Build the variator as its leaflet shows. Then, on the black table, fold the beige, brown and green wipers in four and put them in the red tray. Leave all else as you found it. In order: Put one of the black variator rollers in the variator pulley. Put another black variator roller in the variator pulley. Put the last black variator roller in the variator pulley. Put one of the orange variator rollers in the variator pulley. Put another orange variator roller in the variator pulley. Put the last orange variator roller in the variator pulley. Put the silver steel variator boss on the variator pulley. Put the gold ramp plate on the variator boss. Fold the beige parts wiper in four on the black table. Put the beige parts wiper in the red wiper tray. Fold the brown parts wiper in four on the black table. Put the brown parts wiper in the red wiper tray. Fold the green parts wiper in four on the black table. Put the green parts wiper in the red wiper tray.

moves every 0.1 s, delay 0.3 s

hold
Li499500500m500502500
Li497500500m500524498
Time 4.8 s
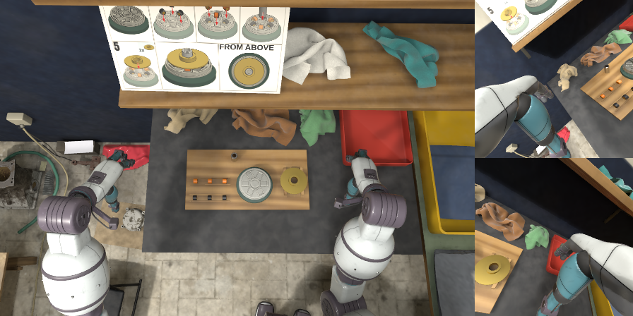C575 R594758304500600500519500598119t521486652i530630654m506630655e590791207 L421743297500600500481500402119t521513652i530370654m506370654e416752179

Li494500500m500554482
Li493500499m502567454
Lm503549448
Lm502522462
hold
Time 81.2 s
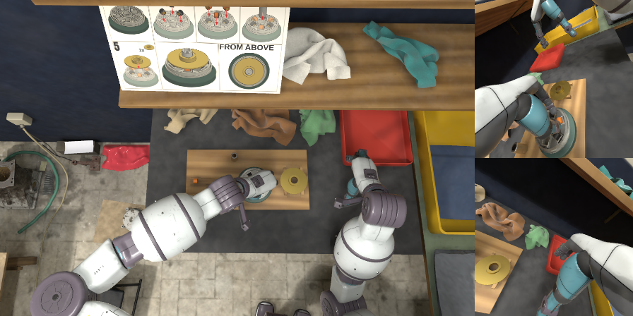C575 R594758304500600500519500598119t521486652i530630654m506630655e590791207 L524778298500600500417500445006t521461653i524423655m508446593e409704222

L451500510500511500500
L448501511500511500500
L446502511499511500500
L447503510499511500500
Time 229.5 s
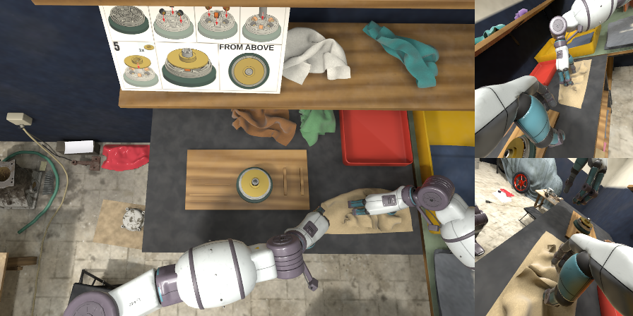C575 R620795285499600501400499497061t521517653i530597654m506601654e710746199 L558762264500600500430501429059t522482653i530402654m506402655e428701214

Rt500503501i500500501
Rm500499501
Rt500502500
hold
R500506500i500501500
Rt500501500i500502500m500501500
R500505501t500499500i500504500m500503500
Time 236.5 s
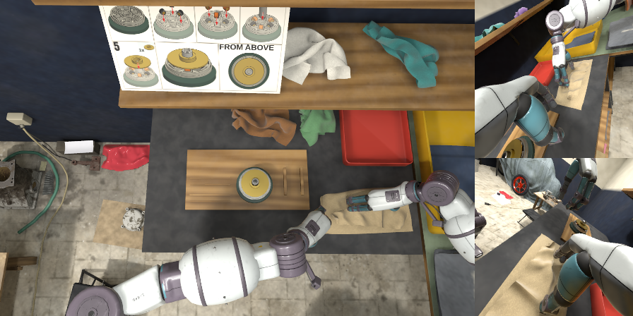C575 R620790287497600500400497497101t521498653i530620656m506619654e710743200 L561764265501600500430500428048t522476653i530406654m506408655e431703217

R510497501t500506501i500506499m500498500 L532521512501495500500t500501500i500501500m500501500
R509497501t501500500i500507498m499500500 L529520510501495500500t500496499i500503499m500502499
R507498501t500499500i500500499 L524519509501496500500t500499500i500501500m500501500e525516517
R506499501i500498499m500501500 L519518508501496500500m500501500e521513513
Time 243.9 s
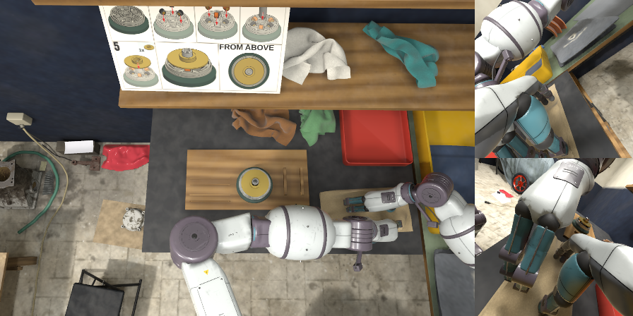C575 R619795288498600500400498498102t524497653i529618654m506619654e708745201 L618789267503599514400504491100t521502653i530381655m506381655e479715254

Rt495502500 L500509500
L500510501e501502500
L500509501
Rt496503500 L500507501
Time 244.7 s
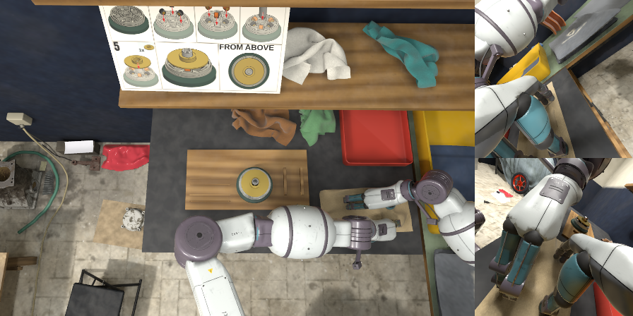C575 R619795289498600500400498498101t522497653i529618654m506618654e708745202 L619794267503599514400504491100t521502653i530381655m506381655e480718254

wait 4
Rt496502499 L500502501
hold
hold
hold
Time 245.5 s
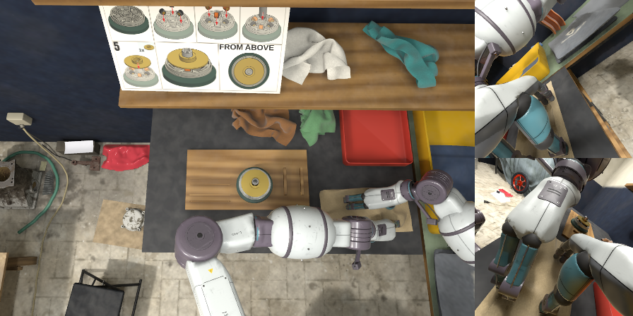C575 R619795289499600500400499498100t521498654i529618654m506618654e708745202 L619795267503599514400504491100t521502653i530381655m506381655e480718254

hold
Rt498503500 Lt501498500i500502500m500502500
L500501501t500496501m500501500
R501502501 Lt500492501i500504501m500502500
Rt499503501 Lt500491501i500504501m500502500
R500502501m500500501 Lt500491501
Lt501488501i500506500m500503500
Rt500502501m500501500 Lt501485501i500508500m500505500
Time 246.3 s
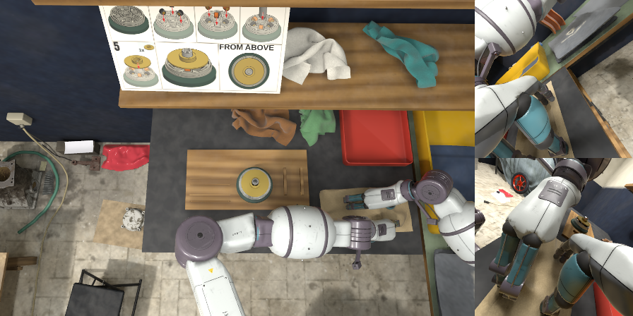C575 R619795289498600500400498498100t520498653i529618654m506618654e708745201 L619795267502599514400503491098t521502653i530384655m506383655e480718254

Rm500500499 Lt501482500i500509500m500506500
Lm500505500
Rt501499500i500499500 Lt501488499i500505500m500505500
Rt501504501i500495501m500499501 Lt501493499i500503499m500505499
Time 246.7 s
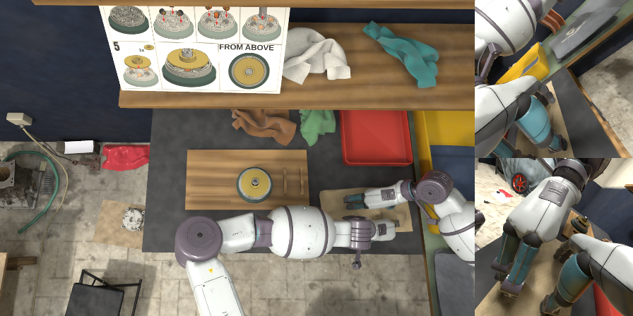C575 R619795289498600500400498498100t520498653i529618654m506618655e708745202 L619795267502599514400503491085t521494654i530391655m506386654e480718254

Rt501509501i500492501m500497501 Lt501496499m500505500
Rt501512501i500491501m500496500 Li500502499m500505500
Rt501518501i500490501m500495500 Lt501499500i500501500
Rt501519500i500491500m500494499 Lt501503500i500497500m500499500
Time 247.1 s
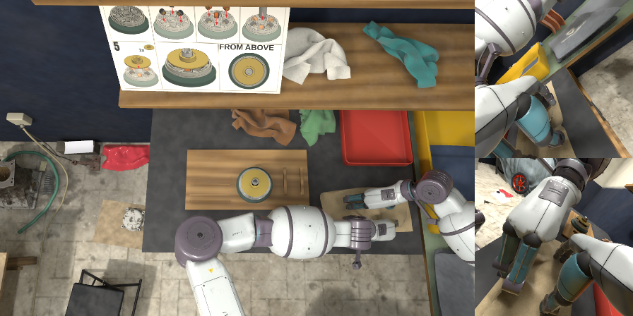C575 R619795289498600500400498497098t521498654i529616655m506618655e707745202 L619795267502599514400503491066t521483653i530399655m506393654e480718254

Rt501515500m500495500 Lt501508500i500493500m500495500
Rt501508500i500498500 Lt501509500i500492500m500494500
Rt501505499i500499499m500496500 Lt501510500
Rt500502499i500500499 Lt501509500
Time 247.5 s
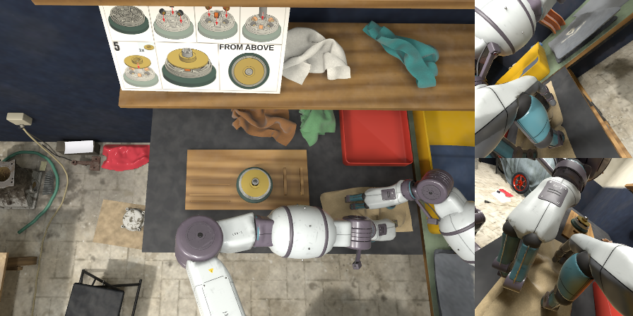C575 R619795289499600500400499497081t521507654i529605656m506612654e708745202 L619795267502599514400503491065t521484653i530399655m506397654e481718254

Rt500501499 Lt501508500
Rt500503500i500499500m500497500 Lt501507500
Rt501503500i501500500m500498500 Lt501503500i500501500m500502500
Rt500499500i500504500m500502500 Lt501497500i500502500m500501500
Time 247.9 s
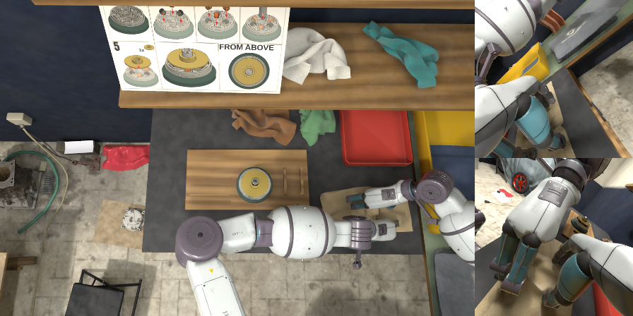C575 R619795289499600500400499497073t521511654i529602655m506607654e708745202 L619795267502599514400504491079t521491653i530391655m506391654e481718254

Rt500495500i500510500m500506500 Lt501491500i500504500m500502500
Rt500493500i500510500m500507500 Lt501487500i500506500m500502500
Rt501493500 Lm500503500
Rt501493500 Lt500492500m500503500
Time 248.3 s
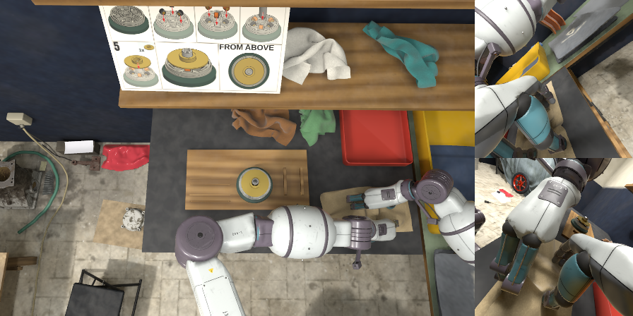C575 R619795289498600500400498497075t521509653i530604655m506607654e708745202 L619795267502599514400504491081t521494653i530392655m506392654e480718254

Rt501494500 Li500502500m500503500
Rt501495500 Lt500497500
Rt500502500i500499500m500499500
Rt500507500i500496500m500498500 Lt501500500i500498500m499500500
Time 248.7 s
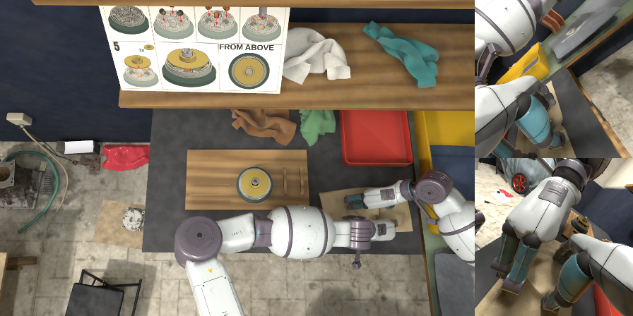C575 R619795289498600500400498497087t521504653i530612655m506612654e707745202 L619795267502599514400503491069t521486653i530398655m506395654e480718254

Rt500511500i500494500m500497500 Lt500502500i500497500m500498500
Rt501511500i500494500m500497500 Lt500503500i500496500
Rm500497500 Lt501503500
Rt501507500m500497500 Lt501503500
Rt500505500 Lt501501500i500501500m500502500
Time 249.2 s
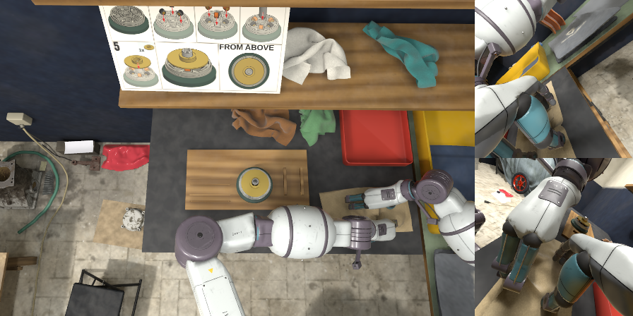C575 R619795289498600500400498497084t521505653i530609655m506611654e708745202 L619795267502599514400503491070t521487653i530397655m506396654e481718254

Rt500502500i500501500m499500500
Rt500499500i500503500m500502500
Rt500498500i500504500 Lt501501500i500501500
Rt500498500
hold
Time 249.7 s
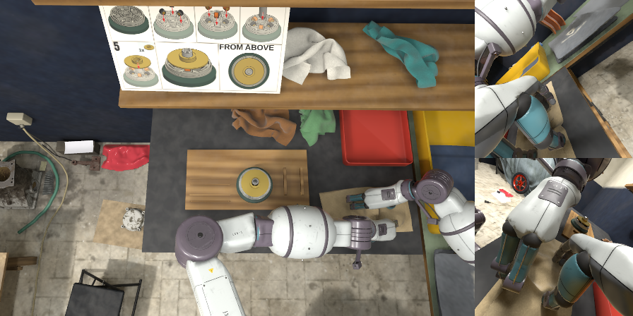C575 R619795289498600500400498497077t521509653i530606655m506607654e708745202 L619795267502599514400504491071t521488653i530396655m506396654e481718254

Rt500501500i500498500m500498500 Lt501499500
Ri500498500 Lt501495500i500503500m500502500
Rt500501501 Lt501492500i500505500m500503500
Lt501490500i500506500m500503500
Rt500502500 Lt501486499i500507499m500504499
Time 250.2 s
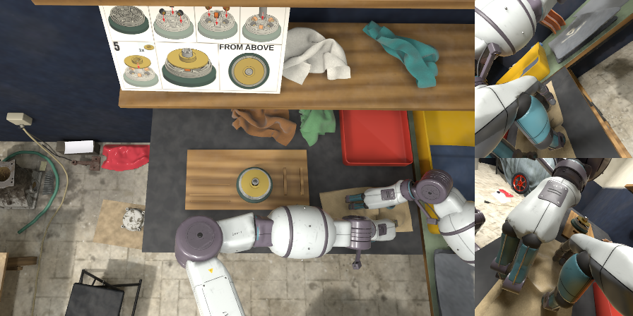C575 R619795289498600500400498497080t521508653i530608655m506608654e707745202 L619795267502599514400504491069t521487653i530397655m506397654e480718254

Rt500507500i500497500m500498500 Li500506499m500505499
Rt500500499i500499500m500499500 Lt501493500i500504500m500504500
Rt500502500i500499500m500499500 Lt500498500m500503500
Rt500506500i500497500m500498500 Lm500502500
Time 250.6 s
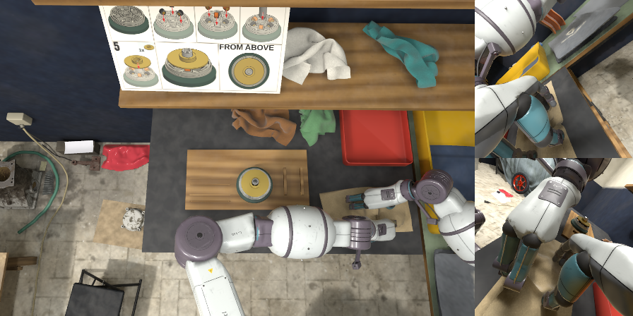C575 R619795289498600500400498497079t521508653i530607655m506607654e707745202 L619795267502599514400504491055t521478653i530404654m506401654e480718254

Rt501511500i500493500m500496500 Lm500502500
Rt501515500i500491500m500495500 Lt500500501
Rt501515500i500493500m500495500 Lt500503500i500498500m500499500
Rt500510500i500495500m500496500 Lt500505500i500496500m500497500
Rm500496500 Lt500506500i500496500
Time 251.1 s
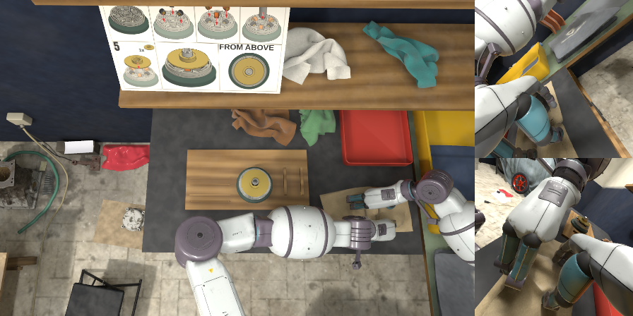C575 R619795289498600500400498497074t521510653i530603655m506604654e708745202 L619795267502599514400504491049t521476653i530407654m506405654e480718254

Rt500504500 Lt500507500i500497500
Rt500503500m500497500 Lt500507501m500499501
Lt501506501
Rt500502500 Lt501506501
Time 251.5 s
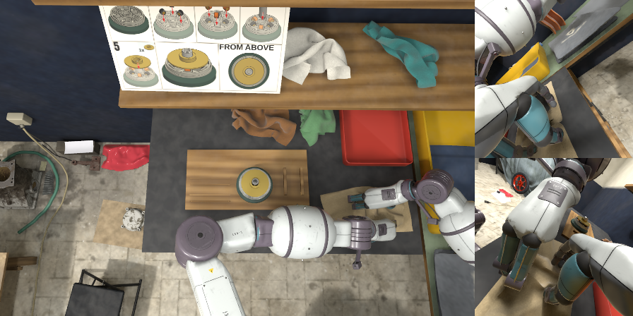C575 R619795289498600500400498497058t521519653i530596655m506599654e708745202 L619795267502599514400504491054t521478653i530403654m506403654e481718254

Lt501500500
Rt500499500i500503500m500502500 Lt501495500i500503500m500502500
Rt500497500i500506500m500505500 Lt501491499i500505500m500503499
Rt500496500i500506500
Rm500504500
Rt500497500 Lt500497500m500502500
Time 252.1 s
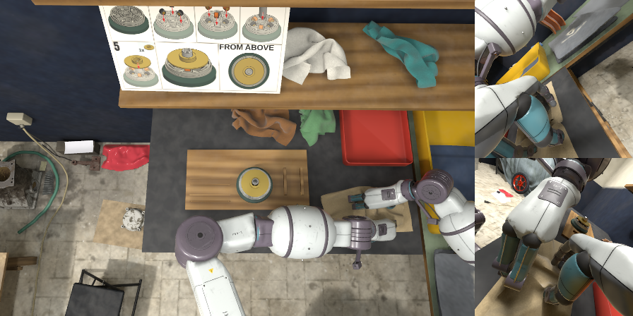C575 R619795289498600500400498497059t521517653i530596655m506597654e707745202 L619795267502599514400504491056t521480653i530404654m506403655e480718254

Rt500497500 Lt500499500m500501500
hold
Rt500501500i500499500
Rt500499500m500498500 Lt500501500i500499500
Rt500503500i500498500m500499500 Lt500502500
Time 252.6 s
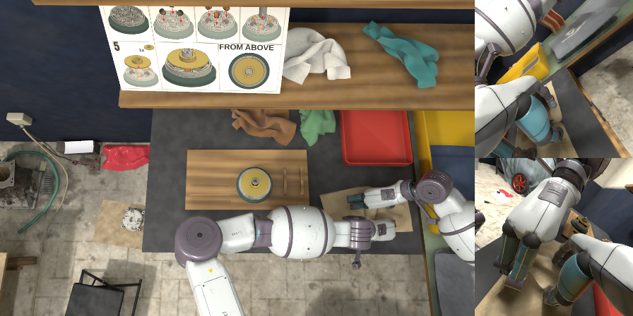C575 R619795289498600500400498497065t521516653i530601655m506602654e707745202 L619795267502599514400504491048t521476653i530407654m506406654e480718254

Rt500506500i500497500m500498500 Lt500503500
Rt500505500
Rt500504500 Lt500503501
Rt500503500
Rt500502500
Lt501503501
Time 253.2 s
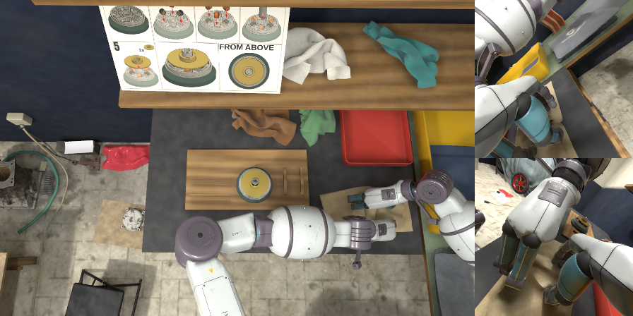C575 R619795289498600500400498497061t521518653i530598655m506600654e708745202 L619795267502599514400504491050t521477653i530406654m506406654e480718254

Rt500503500i500499500m500499500 Lt501501500i500501500m500501500
R502503500t500504500 L501502501t500498500m500500501
R504503500t500506500i500498500m500498500 L503502501t501494499i500504500m500501500
R505504501t501510499i500495499m500497499 L505502501t501488498i500507499m500503499
R505504501t501514498i500491499m500495499 L506502500t501481497i500511499m500506499
R505503500t501516498i500490499m500494499 L506502500t501482497i500511498m500507499
R505503500t501516498i500490499m500494500 L505501501t501486497i500509498m500507499
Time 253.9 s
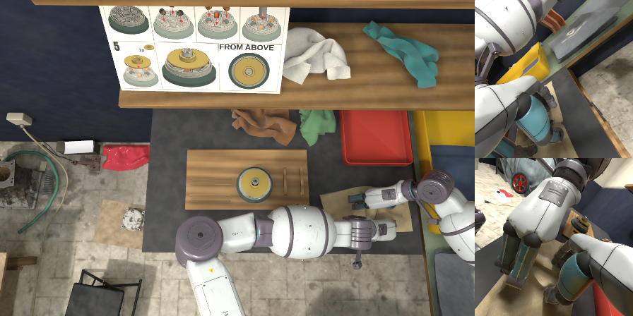C575 R620795289498600500400498497058t521520653i530597655m506599654e708745201 L619795267502599514400504491049t521477653i530408654m506406655e481718255

R504503500i500492499m500494500 L505500501i500506499m500506500
R505502500m500495500 L505499500t500502501i500500501m500503500
R505502500t500501500i500498500 L505500500t499509503i500496502m500500501
R505502500t500498501m500498500 L505500500m500500501
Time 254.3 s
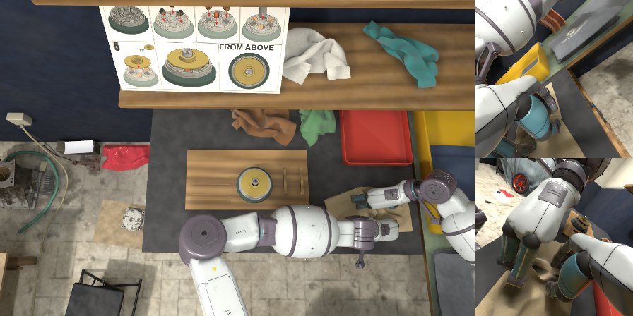C575 R622795289498600500400498497035t522534651i530587654m506592653e709745201 L622796267503599514400504491019t522457650i530420652m506413653e483719255

R505501500t499495502i500501501 L505500500i500498501
R506501500t499494502i500501501 L505500500
Rm500499501 Lt500506501i500498500
Rt500496501
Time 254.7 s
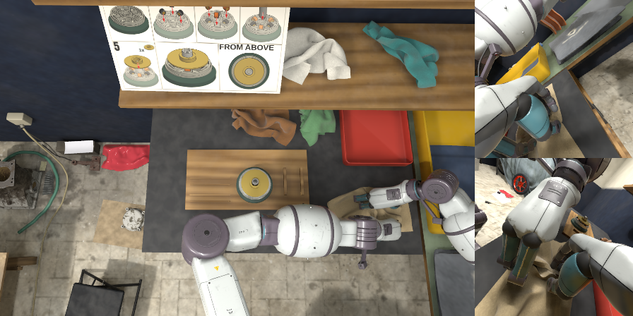C575 R623795289497600500400497497025t522540651i529583653m506588653e709745200 L624795267503599514400504491023t522461652i530419654m506416654e485719256

Rt500496501 Lt500505501
Lt500504501
Rt500495501
R501503500 Lt500503501
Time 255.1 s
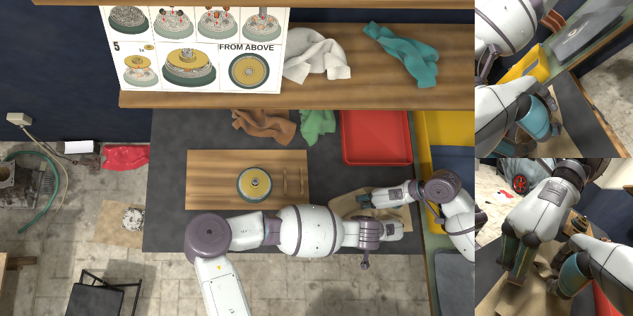C575 R625795289497600500400497497028t522537652i529585654m506587654e710745199 L625795267503599514400504491028t521466652i530417654m506416654e486720256

Lt500501501
R502503500 L501502501t500501500m500499500
R503503500 L502502501t501496499i500501500m500501500
R504503500t500495501i500501500 L503502501t501490497i500505499m500503499
R504503500t500494501 L503502501t501486497i500507499m500505499
R504503500 L504501500t501484496i500509498m500505499
R504503500t500495501i500499500m499499500 L504500500i500507498m500504499
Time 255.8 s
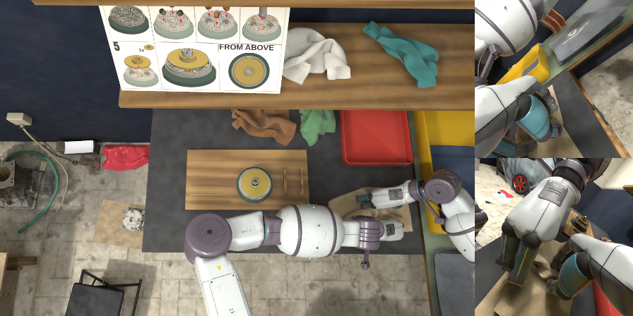C575 R625795289497600500400497497029t522536652i529585654m506587654e710745199 L625795267502599514400504491031t521468653i530416654m506416654e486720256

R504503500t500498501 L504500500t501489497i500508498m500505499
R504503500t500501500i500497499 L503500500t501492498
R504503500t500504500i500496499m500498499 L503500500i500504499m500504499
R504503500t500504499i500495499e503497499 L503500500t500495499i500504499m500504499
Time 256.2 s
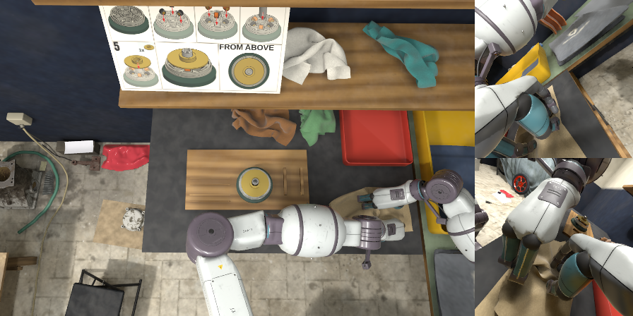C575 R626795289497600500400497497030t522535652i529586654m506586654e710745199 L626795267503599514400504491007t522451649i530426652m506422653e487720257

R504503500t501507499i500494499m501496499 L503500500
R503502500i500495499 L503500500t500495499i500505499m500503500
R503502500m500497500 L503500500t501495498i500506499m500502500
Rt500501500i500498500 L503500501t501494498m500502500
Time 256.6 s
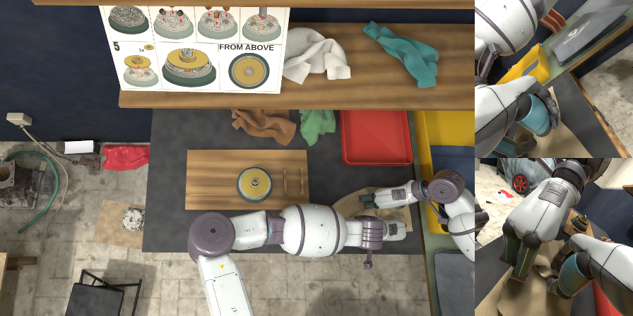C575 R627795289497600500400497497023t522540651i529582654m506585654e711744199 L627795267503599514400504491000t523445648i530430651m506427652e488720257

R502502500t500498501i500500501 Li499506498m500502500
Rt500496502i500501501 Lt501493498i499507498m500502500
Rt500495502m500500501 Lm500502500
L500501500m500502500
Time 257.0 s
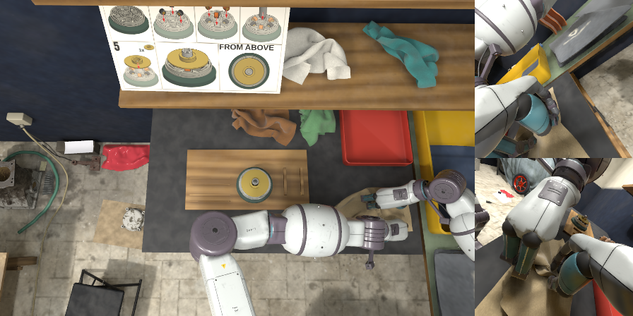C575 R628795289497600500400497497015t522545651i529578653m506581653e712744198 L629795267503599514400504491000t523445648i530431652m506430652e489721257

R501502500 Lt501492498i500508498m500502500
Rt499494501 Lt501491497i500508497m500502500
Li500509497m500502499
L500499500t501490496m500503499
L500497500
L500495501
L500493501i499510497
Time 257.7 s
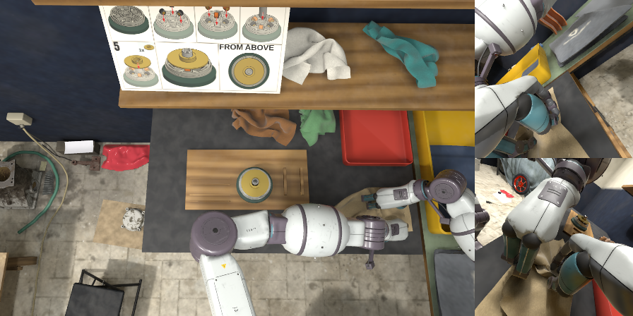C575 R629795289497600500400497497017t522542651i529579654m506581654e712744198 L629795267503599514400504491000t522444650i530431653m506432652e489721257

Ri500501500 L500491500e500491502
L500490500
L501489500t502490496i500510496m500502500
Rt500496501 L501490500
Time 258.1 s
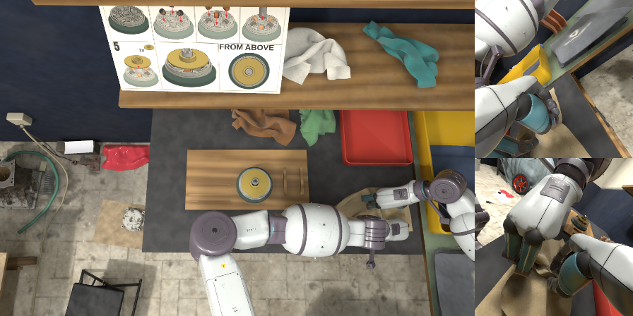C575 R629795289497600500400497497018t522542651i529579654m506581654e712744198 L629793268503599514400504491000t522444650i530431653m506434652e489719258

L500490500
L500494501t502489496
L500497501t499510503i500497501m500496502
Lt499506503i500500501m500499502
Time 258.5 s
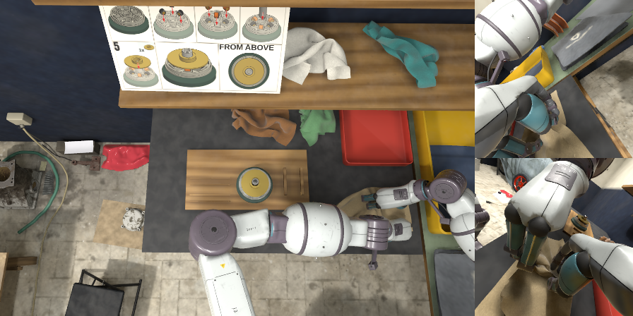C575 R629795289497600500400497497019t522542652i529580654m506581654e712743198 L629789267503599514400504491000t522444650i530432653m506435652e489717258

Lt499504503i500502501m500501502
hold
Lt500498500i500505500
Lt501495499i500503499
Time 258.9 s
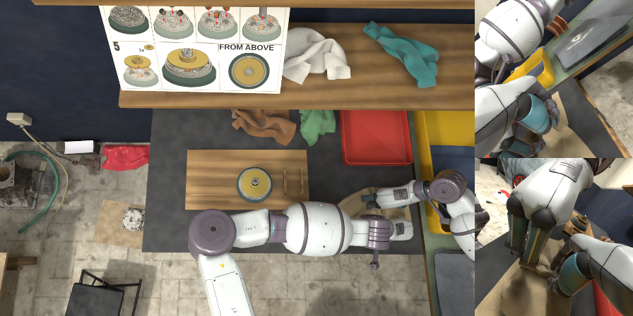C575 R629795289497600500400497497019t522541652i529580654m506581654e712743198 L629787268503599514400504491000t521450652i530430654m506433653e489716258

R501501500 L497502499500500498500t501497499i500502499
R501500500 L492504497501501495500t501499500m500499500
R500498500t500495501 L486508495501501492500t500505500i500497500m500495500
R500496500i500501500 L484510493501501491500t500503500i500498500m500498500
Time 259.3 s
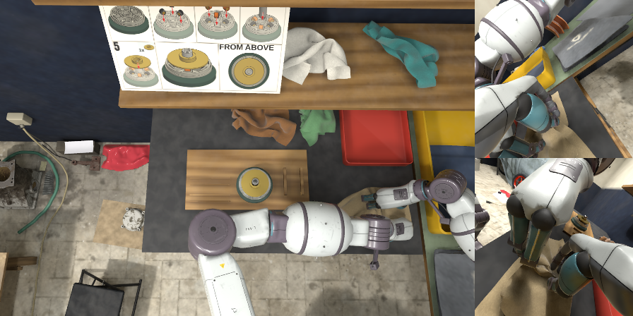C575 R629795289497600500400497497019t522541652i529580654m506581654e712743198 L629787267503599514400504491000t521449653i530434655m506435654e488716258

Rt500492501i500505501m500504500 L486513494500501492500t500505500i500497500m500496500
R500498500t500496501i500502501m500501500 L491512495501502492500t500502500i500499500
Rt500494500i500504500m500504500 L495510497501501494500t500505500i500496500m500495500
Rt500499500i501500500m500501500 L499509498t500501500i500499500m500498500
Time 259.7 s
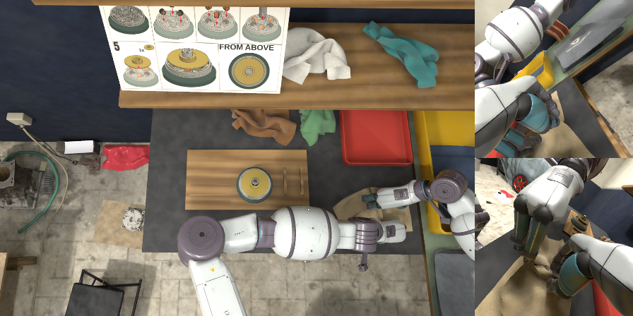C575 R629794289497600500400497497023t522537652i529580654m506581654e712743198 L625790266512598515401513492000t521452653i530432654m506432654e480720254

Rt500496500i500503500m500504500 L500505501t500504500i500496500m500496500
Rt500494500i500506500m500505500 L499503501t500501500i500499500m500499500
Rm500505500 L495501500t500505500i500495500m500496500
L491500499t500503500i500499500m500499500
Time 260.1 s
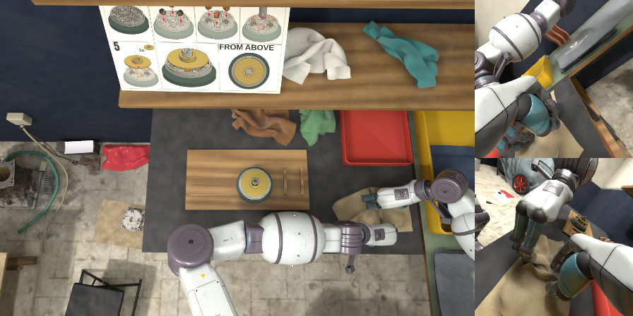C575 R629794289497600500400497497033t521532653i530584654m506585654e712743198 L623794264520597516402521494006t521456653i530429654m506429654e475725249

Rt500499500i500501500 L487500499t501507500i500496500m500496500
L486500500t501505501i500499500m500499500
L486500500t501507501i500495500m500495500
L486500501i500498500m500498500e488490497
